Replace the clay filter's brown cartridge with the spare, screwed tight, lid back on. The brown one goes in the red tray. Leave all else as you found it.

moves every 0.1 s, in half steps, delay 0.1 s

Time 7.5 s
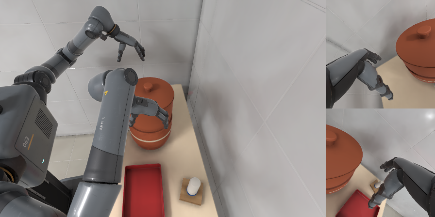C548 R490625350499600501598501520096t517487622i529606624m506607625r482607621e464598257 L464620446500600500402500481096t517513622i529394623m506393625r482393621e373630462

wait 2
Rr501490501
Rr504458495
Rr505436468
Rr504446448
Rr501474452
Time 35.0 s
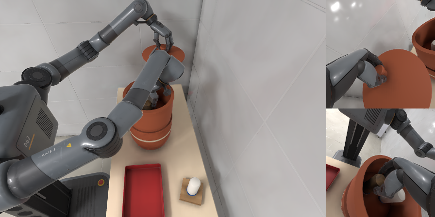C548 R486644390499600500402499519039t517520623i526576625m506575625r486542556e462601316 L505618469508600496409509541019t517471623i525435625m506436624r486442621e407617456

R496478494499504497500t500499500i500501500
R496472494499518497500t500499500i500502500m500501500
R498478495501536498500t500498500i500502500m500502500
R500490496500564500500t500493500i501506500m500506500r500499504e529492414
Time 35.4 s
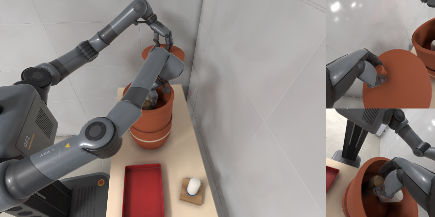C548 R485640390500600500406500533043t517518624i526578625m506576625r486542556e464600311 L504617468509600496409510541019t517471623i525435625m506436624r486442621e407617456

R502498496500588500500t500493500r500498506e528484388
R500500496502598501500t500495500i500503500r500497507
R495498496502600501500t500499500i500499500r500499506
R493498495503600499500r500500504e492448409
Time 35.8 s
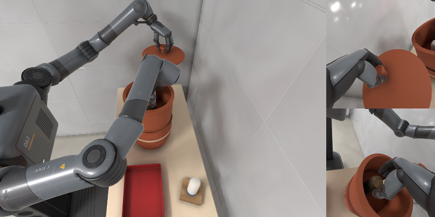C548 R486640389500600499441501581054t517512624i527583625m506582625r487540563e468595288 L505618468509600496409509541019t517471623i525435625m506436624r486442621e408617456

R495500498503598499500m500499500r500501503e479428429
R496500500504592500500e466412459
R496500500504586500500r500500501
R496498498502584501500e452410505
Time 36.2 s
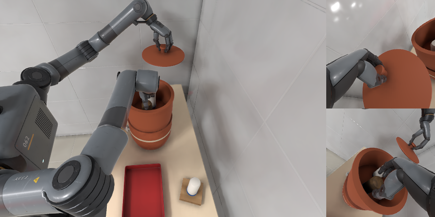C548 R485640389500600499509501600052t517512624i527581625m506581625r487541566e462577279 L505618468509600496409509541019t517471623i525435625m506436624r486442621e407617456

R496498498500580500500
R496500500500580500500
R496500500500590500500
R497500501501598498500e466460563
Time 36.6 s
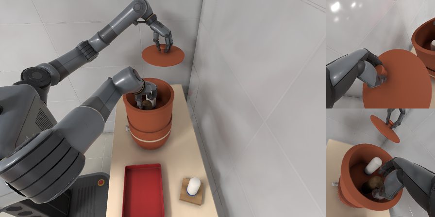C548 R485640389499600499566501575052t517512624i527581625m506581625r487540567e453564286 L504618468509600496409509541019t517471623i525435625m506436624r486442621e407617456

R499498502501600498500
R499498502500600500500e464480587
R497500501500600500500 Lt504464484m500518490
R497500501500600500500
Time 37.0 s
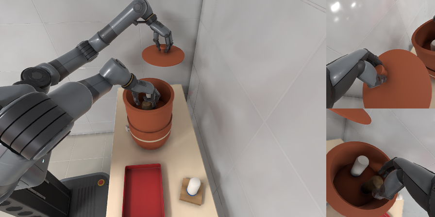C548 R485640390500600500599500510052t517512624i527581625m506581625r487540567e446559303 L504618468509600496409509541019t517471623i525435625m506436624r486442621e407617456

R499500502500602500500e473522595
R499500502500600500500
R497500501500600500500e512568573
R496504498499594502500e535594555
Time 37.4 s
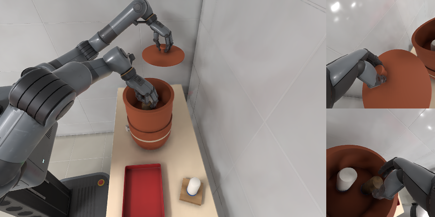C548 R485639391501600500573499432052t517512624i527581625m506581625r487540567e443568321 L504618468509600496409510541019t516471623i525435624m506436624r486442621e407617456

R500524496499570502500e533588539
R499536497499542502500e522566525
R496524498499520502500
hold
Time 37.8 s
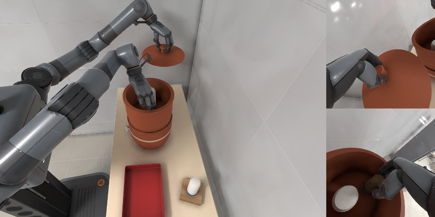C548 R485644391500600499544499410052t517512624i527581625m506580625r487540567e448582328 L505618468509600496409509541019t516471623i525435624m506436624r486442621e407617456

Rm500501499
hold
Rt500503500i500497500m500496500
Rt500509500i499491500m500500501
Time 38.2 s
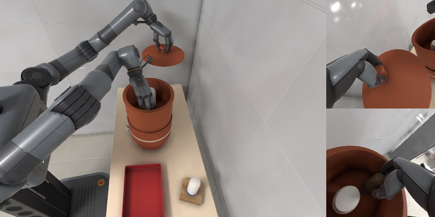C548 R485645391500600499544499410051t517513624i527581625m506579624r487540567e448582328 L504618468509600496409510541019t516471623i525435624m506436624r486442621e407617456

Rt500512500i499488500m500501500
Rt500504500i500499500m500499500
R496500498t500509498i500495499m500493498r500500499
Rt502525493i499486497m500486496r500500497
Rt504538486i498478495m500479493 Lt506464485i498524491
Rr500500497
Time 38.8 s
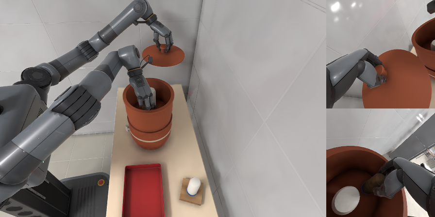C548 R485645390500600499544499410040t517520623i526578625m506576624r487540565e448582328 L505618468509600496409509541019t516471623i525435624m506436624r486442621e408617456

R498498499502494501500t504539485i498476494m500478493r500500497
R496498498502472501500t503535488i498477495m500479494r500500497e494468484
R497498497501448498500t502528491i498481496m500483495r500500497
R497498497501422498500t503531490i498479496m500481495r500500497
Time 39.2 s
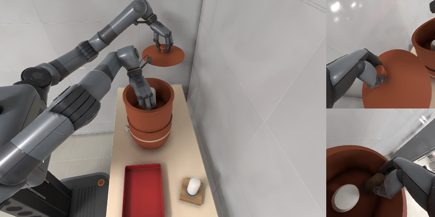C548 R485645390500600499556500417039t517521623i526577625m506576625r487540561e448577324 L505618468509600496409509541019t516471623i525435624m506436624r486442621e408617456

R496498498500402500500t504536487i498478494m500480493
R496496498500394500500t505540485i498476494m500478492r500501497
R496496498500394500500
R496496498500396500500
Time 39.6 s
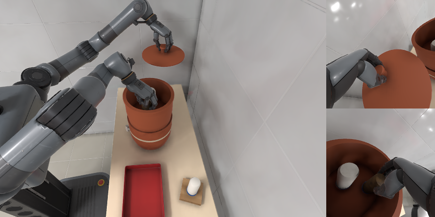C548 R485645390500600499599500485039t516521623i526577625m506576625r487541558e455571305 L505618468509600496410509541019t516471623i525435624m506436624r486442621e408617456

R495496498500394500500r500501499e526502402
R495494498500394500500
R495494498500396500500
R495494498502402501500e516526433
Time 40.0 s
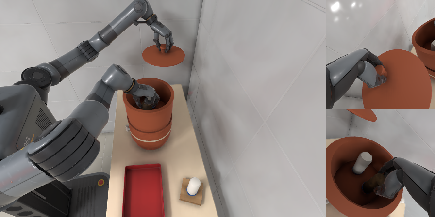C548 R485645390500600499585500553039t516521623i526577625m506576625r487542557e460574285 L505618468509600496409509541019t516471623i525435624m506436624r486442621e408617456

R495494498502406501500
R496494498500412500500 Lt506463484m500517491
R496492498500420500500e514534489
R496492498500422500500e519544502
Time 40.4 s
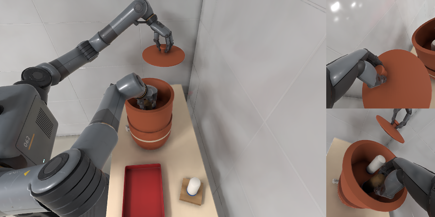C548 R485645389500600499525501597039t515521623i526577625m506576625r487542557e463581278 L505618468509600496409509541019t517471623i525435624m506436624r486442621e407617456

R496492498500418500500e525562513
R496492498500414500500e526568531
R496492498500406500500e521564557
R498492499498398499500t507539485i498477494r500501500e511556584
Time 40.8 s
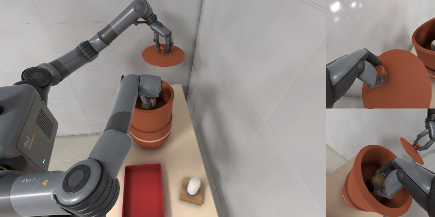C548 R486644389500600499469501595039t515521623i526576625m506576625r487542557e468595284 L505618468509600496409509541019t517471623i525435624m506436624r486442621e407617456

R498492499498394499500e496542603
R496492498501394498500e484522620
R496492498501408498500i498478494m500480493e472508614
R496492498499428497500e465498600
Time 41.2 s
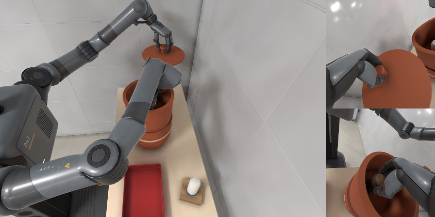C548 R486644390499600500411499546039t517520623i526576625m506575625r486543557e465602308 L505618468509600496409509541019t517471623i525435624m506436624r486442621e407617456

R495492496499456497500
R495492496498482499500t506541484i498477494m500479492
hold
hold
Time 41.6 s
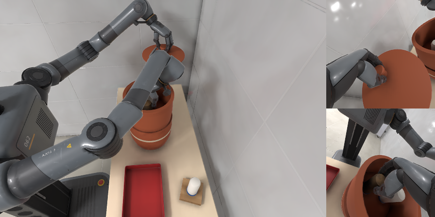C548 R486644390499600500402499520039t517520624i526576625m506574625r486543557e462602317 L505618468508600496409509541019t517471623i525435624m506436624r486442621e408617456

R496490494t505537488i498480496m500482494
R498486495t502518497i499491499m500491498
R498482495t500499500i500501500m500501500
R496476494501504498500
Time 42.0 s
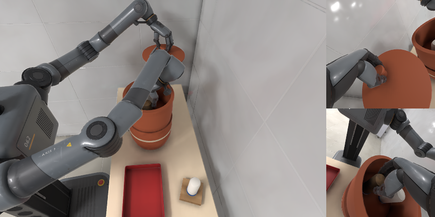C548 R486644390499600499402499520041t517519624i526577625m506575625r486543557e461601317 L505618468508600496409509541019t517471623i525435624m506436624r486442621e408617456

R496472494501518498500t500499499i500502499m500501499
R498478495501536498500t500499500i500502500m500502500
R500490496501564498500t500492500i501507500m500507500r500499504e533490416
R502496496500588500500t500493500i500505500m500506500r500499505e529484388
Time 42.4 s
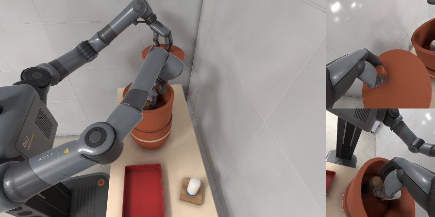C548 R485639390501600500411501546046t517516624i527580625m506578625r486543557e466599306 L504618468509600496409510541019t517471623i525435624m506436624r486442621e407617456

R498500495502598501500t500495500i500502500m500503500r500499505
R495500496502600501500t500499500i500499500r500499505
R495500498502600501500r500499505e491448411
R495500498502598501500r500499504
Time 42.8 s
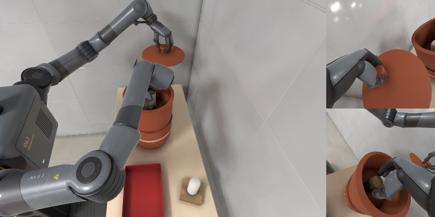C548 R485639389500600499466501594053t517512624i527582625m506581625r487541564e467592284 L505618468509600496410509541019t517471623i525435624m506436624r486442621e408617456

R495500498503592499500e466410459
R496500500503586499500
R496498500503584499500e454412506
R496498498502580501500
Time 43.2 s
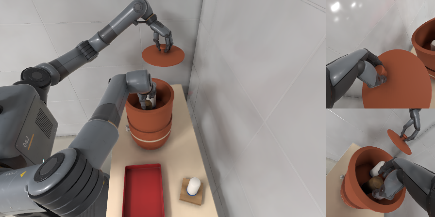C548 R485639390500600499532501595053t517512624i527581625m506581625r487541566e459573279 L504618468509600496409510541019t517471623i525435624m506436624r486442621e407617456

R496498498502582501500
R497500501500590500500e463450549
R499500502500596500500
R499498502501600498500e465468579
